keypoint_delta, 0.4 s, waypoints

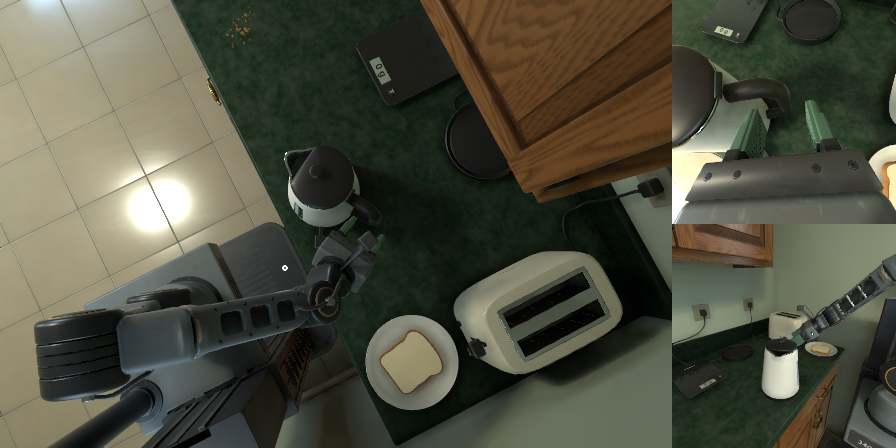R 55 935 51, 47 62 63, 83 -7 -55, 50. Camera 2027, 0 100 8, 100 0 0

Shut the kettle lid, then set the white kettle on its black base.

R504531510498502497499503497
